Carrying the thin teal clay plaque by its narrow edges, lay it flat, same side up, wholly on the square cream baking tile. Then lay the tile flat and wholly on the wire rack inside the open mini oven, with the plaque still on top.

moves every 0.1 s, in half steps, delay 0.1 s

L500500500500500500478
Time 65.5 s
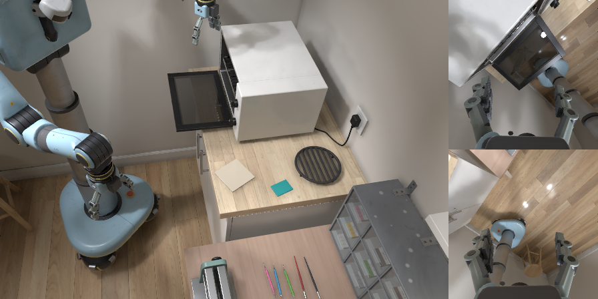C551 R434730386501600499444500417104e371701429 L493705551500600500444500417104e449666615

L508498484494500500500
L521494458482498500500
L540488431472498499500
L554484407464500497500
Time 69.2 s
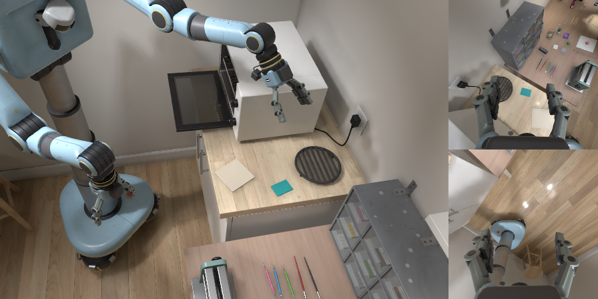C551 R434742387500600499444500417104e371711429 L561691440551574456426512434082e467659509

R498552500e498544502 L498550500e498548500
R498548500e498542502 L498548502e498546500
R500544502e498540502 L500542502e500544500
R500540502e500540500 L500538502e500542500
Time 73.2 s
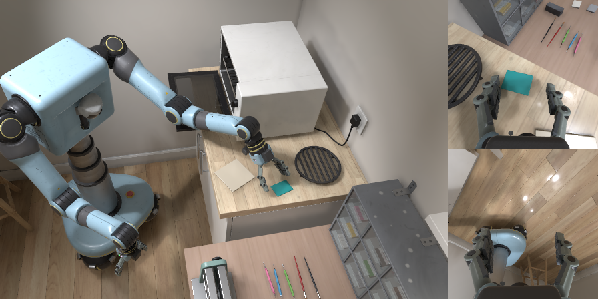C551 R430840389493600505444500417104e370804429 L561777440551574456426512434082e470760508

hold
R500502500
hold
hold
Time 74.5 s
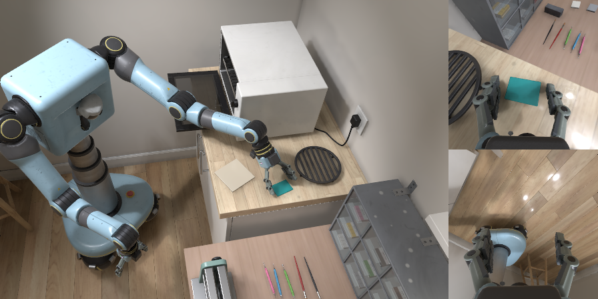C551 R430841389492600505444500417104e370804429 L568783438550571451422513438082e473753508

L500506500
hold
L500502500500500500484
hold
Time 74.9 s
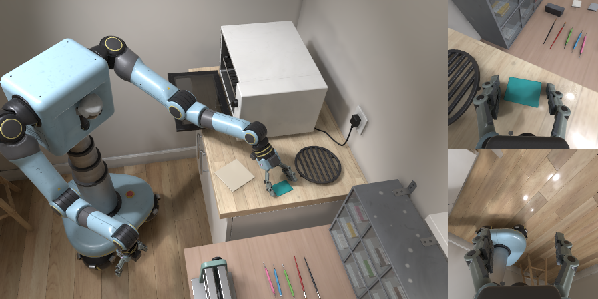C551 R430840389492600505444500417104e370804429 L568783438550571451422512438082e473753508

hold
hold
L500502502
hold
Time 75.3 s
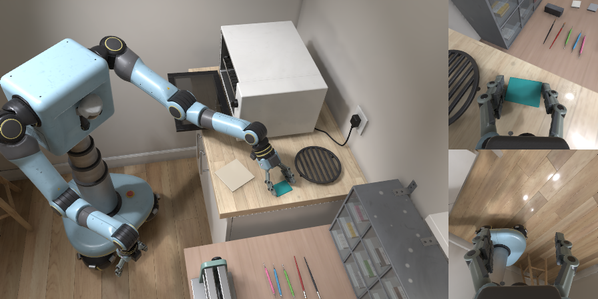C551 R430841389492600505444500417104e370804429 L568783438550571451422512438068e473753508

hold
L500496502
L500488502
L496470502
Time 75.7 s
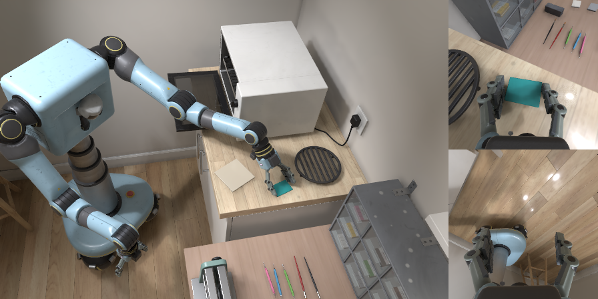C551 R430841389492600505444500417104e370804429 L568782438550572451422512438068e473753508

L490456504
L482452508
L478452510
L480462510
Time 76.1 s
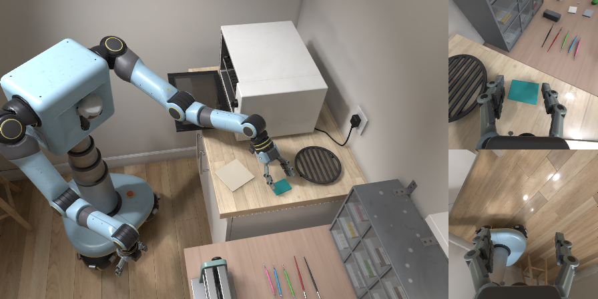C551 R430841389492600505444500417104e370804429 L565772440550571451423513438069e472756509

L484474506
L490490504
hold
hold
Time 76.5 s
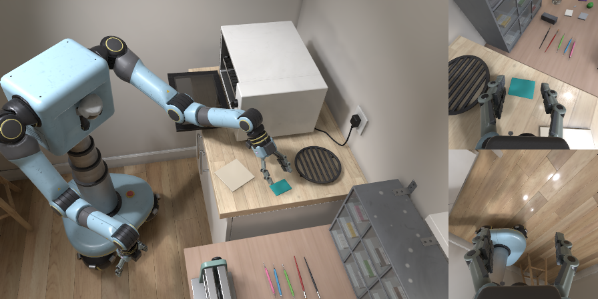C551 R430841389492600505444500417104e370804429 L563769441550572451422513438066e472757509

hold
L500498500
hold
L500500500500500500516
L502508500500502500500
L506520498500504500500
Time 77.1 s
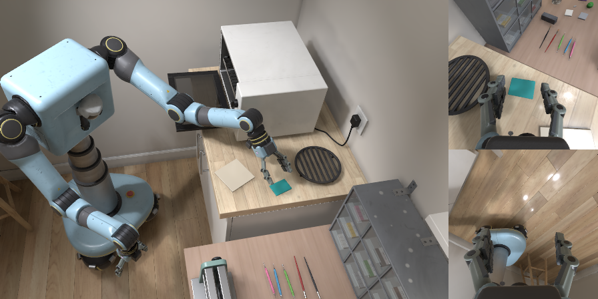C551 R430841389492600505444500417104e370804429 L563770440550572451422513439078e472757509

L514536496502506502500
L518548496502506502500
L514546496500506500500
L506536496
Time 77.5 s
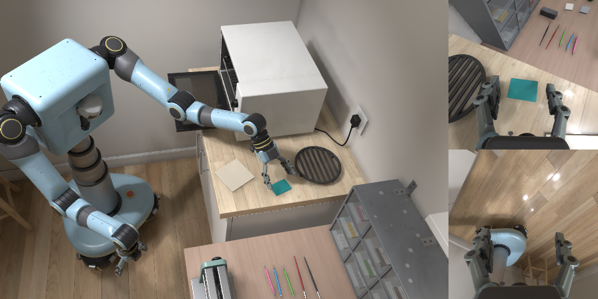C551 R430841389492600505444500417104e370804429 L566779439547573450419512442082e473754510

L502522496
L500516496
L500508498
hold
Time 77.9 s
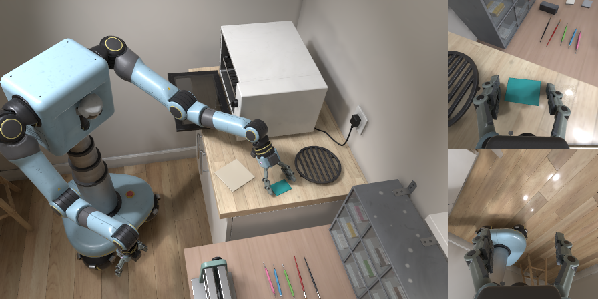C551 R430841389492600505444500417104e370804429 L567783439547572449419512443082e473754509

L500500500500500500482
hold
hold
L500502502
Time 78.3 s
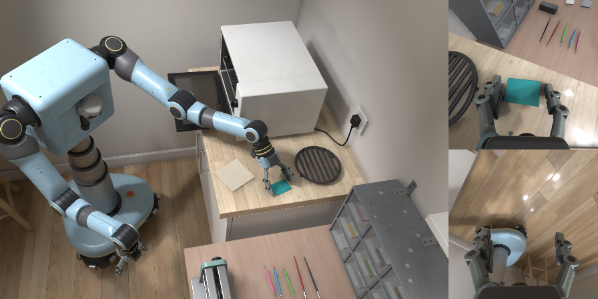C551 R430841389492600505444500417104e370804429 L567783439547572449419512443067e473753509

hold
hold
L500496502502500500496
L500488502
L496472500
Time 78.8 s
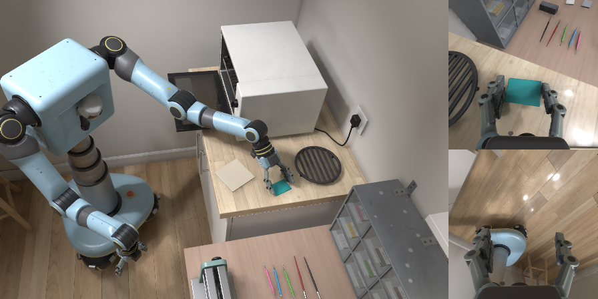C551 R430841389492600505444500417104e370804429 L567782439547573450419513443067e474753509

L492460500
L484452502
L478450506
L478460506
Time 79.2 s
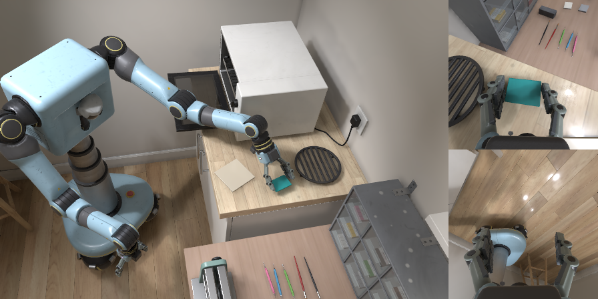C551 R430841389492600505444500417104e370804429 L565774439547573450419513443067e473755509

L484472502
L492486500
L496496502
hold
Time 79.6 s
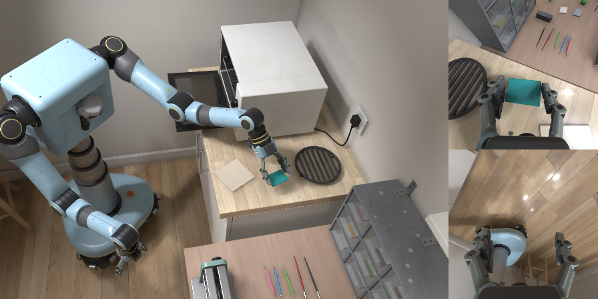C551 R430841389492600505444500417104e370804429 L562769440547573450419513443067e472756509

hold
R500498500 L500498500
R500490500e500492500 L500488500e500490500
R500476500e500478500 L500474500e498474500
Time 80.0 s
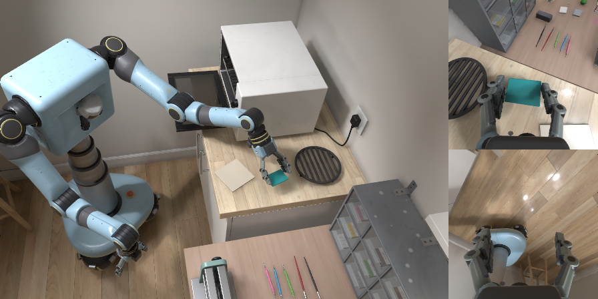C551 R430840389492600505444500417104e370803429 L562769440547573450419513443067e472755509

R500462500e500464500 L498458500e498458502
R500452500e500456500 L498450500e496450502
R500450500e500456500 L498450502e498448502
R500456500e498458500 L500456502500500500500e496452502
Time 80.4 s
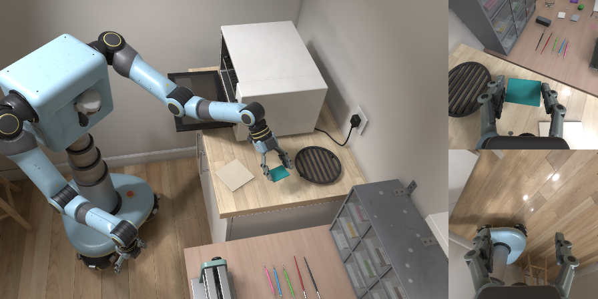C551 R431831389493600505444500417104e371794429 L562760440547572450419513443067e472744509

R498464502500500500500e498460502 L500462500e496456502
R498464502e496460502 L498462500e496456502
R500462500e498458502 L498460500e496454502
R500460500e498456500 L500460502e496452502
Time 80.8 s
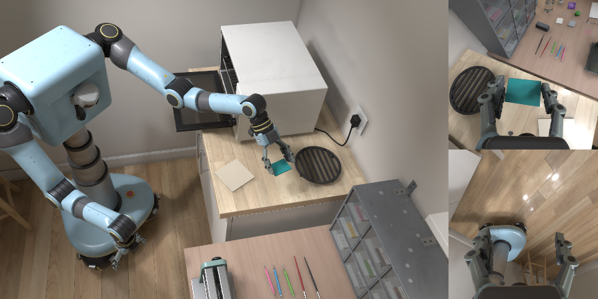C551 R431822389493600505444500417104e371785429 L562750440547572450419513443067e471734510

R498462500e498458502 L500462500e496452502
R498464500e498458502 L498464500e496454502
R498462500e498458502 L498462500e496454502
R500460502e498458502 L500460502e498452502
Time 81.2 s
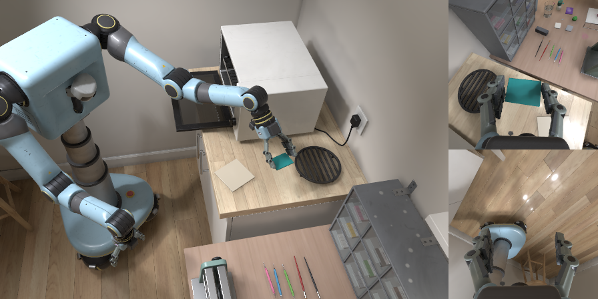C551 R430813388493600505444500417104e370776429 L562742440547572450419513443067e471724510

R500462502e498458502 L500464502e498454502
R498472502e498458502 L500472500e496458502
R498484500e496470502 L498486500e496472502
R498496500e498488500
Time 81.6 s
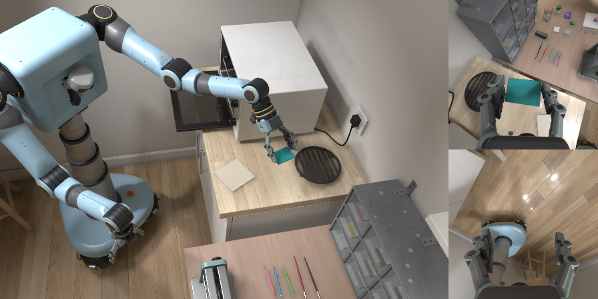C551 R430807389493600505444500417104e370768429 L562736440547572450419513443067e470714510

hold
hold
hold
hold
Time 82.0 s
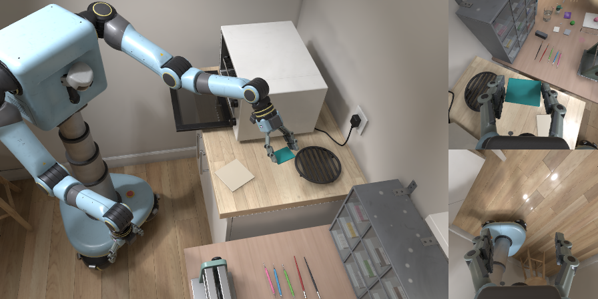C551 R430808389492600505444500417104e370768430 L562736440547572450419513443067e470715510

L492506504
L480518508
L464538513500502500500
L450550519
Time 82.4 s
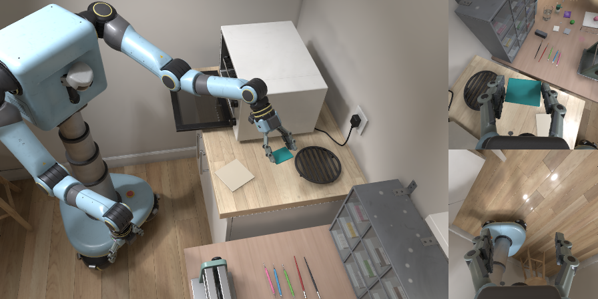C551 R430808389493600505444500417104e370768430 L559739441547572450419513443067e467724512

L441560523500502500500
L439564523
L437566523500504502500
L435566523
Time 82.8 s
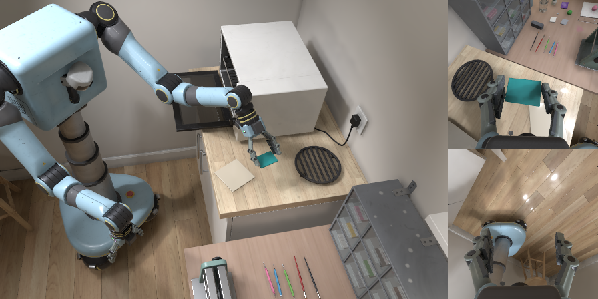C551 R430808389493600505444500417104e370768429 L546752446547572449418513444067e457745516

L435566523500504500500
L437566523
L439564523
L446558521500502502500
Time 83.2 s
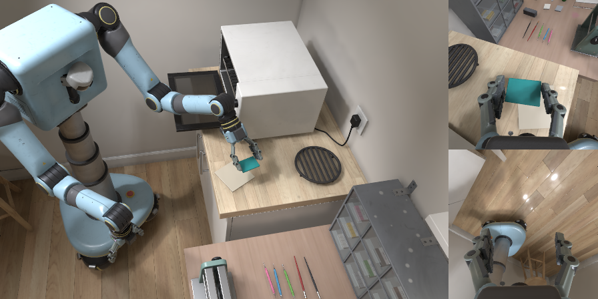C551 R430808389493600505444500417104e370768429 L533767451546572448417513445067e445760522

L458544513
L474528507502502500500
L488512504502502500500
hold
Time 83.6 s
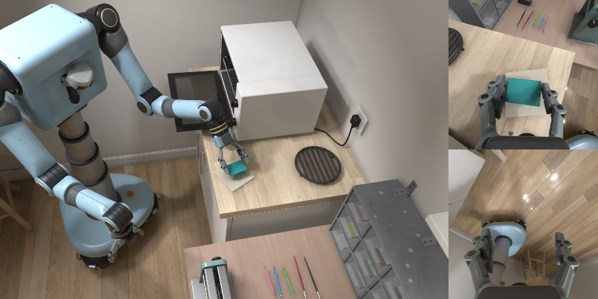C551 R430808389493600505444500417104e370768430 L525775454545572448416513447067e438765525

hold
hold
hold
R500496500 L498500500
R500492500
